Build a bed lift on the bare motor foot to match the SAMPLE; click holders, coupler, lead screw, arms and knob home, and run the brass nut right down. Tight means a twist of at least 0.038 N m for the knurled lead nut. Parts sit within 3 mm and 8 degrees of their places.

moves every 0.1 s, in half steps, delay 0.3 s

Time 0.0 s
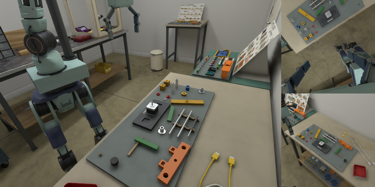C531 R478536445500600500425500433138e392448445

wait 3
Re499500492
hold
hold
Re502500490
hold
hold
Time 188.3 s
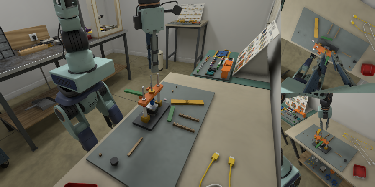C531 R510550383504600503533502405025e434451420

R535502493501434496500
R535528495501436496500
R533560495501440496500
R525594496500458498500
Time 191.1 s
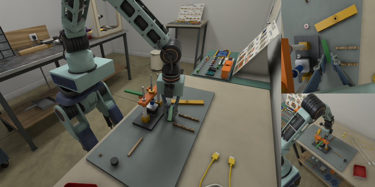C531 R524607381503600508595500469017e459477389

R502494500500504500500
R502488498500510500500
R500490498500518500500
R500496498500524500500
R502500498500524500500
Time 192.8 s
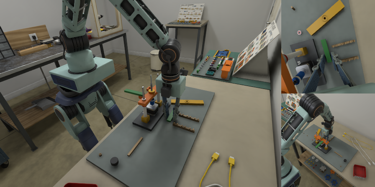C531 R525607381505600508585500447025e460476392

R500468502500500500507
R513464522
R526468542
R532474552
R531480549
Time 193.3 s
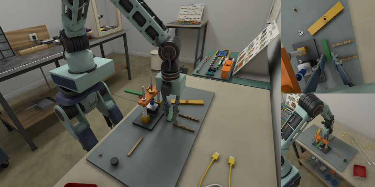C531 R525603381505600507585499448025e458474393

R523498536
R513512520
R505512509
R502504502
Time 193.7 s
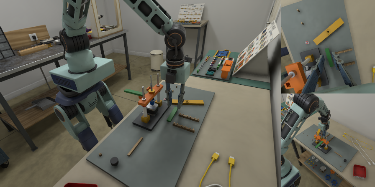C531 R531597391505600507585499448032e460471398

hold
hold
R500516500
R500530500
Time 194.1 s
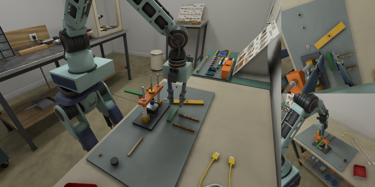C531 R533599394505600508585500447032e462472399

R500530500
R500522500
R500512500
hold
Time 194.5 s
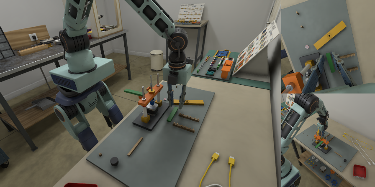C531 R533603393505600508585500448032e464475398

hold
R500500500500500500468
hold
hold
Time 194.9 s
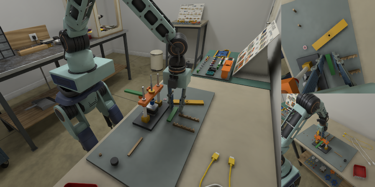C531 R533605394505600508585500448032e465475397

hold
hold
hold
hold
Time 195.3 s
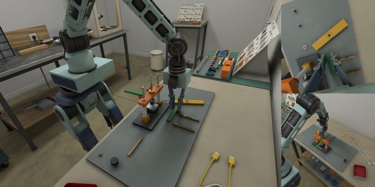C531 R533605394505600508585500448018e465475397

hold
R500476500
R500448500e475476504
R498422500
R498406500
R500388500
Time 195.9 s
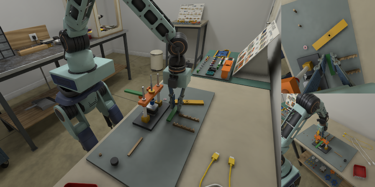C531 R533603393505600508585500448017e464474398

R500376500
R498370500500504502500
R494374501500512502500
R481390505502532502500
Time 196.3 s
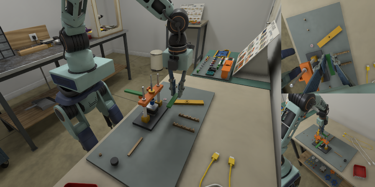C531 R533580393506600507585499447017e453463404

R467414507501552504500
R460454508501562506500
R460484508499566506500
R458502508499568506500
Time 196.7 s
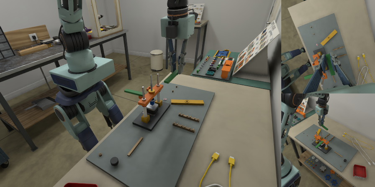C531 R529554394506600506575500434017e444455415

R458506508499566504500
R458506508499566504500
R458506508499566504500
R458506508499568506500
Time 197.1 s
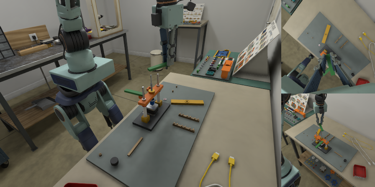C531 R520551396505600503533502406017e438451423

R460512508499566506500
R460536508499564504500
R465562507499556504500
R477576505501538504500
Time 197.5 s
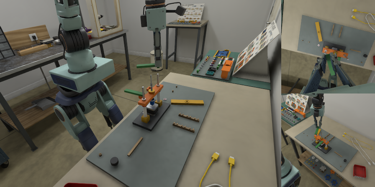C531 R512552397504600501489501401017e434449428

R488578502500520502500
R496564501500508500500
R498542502
R500520500
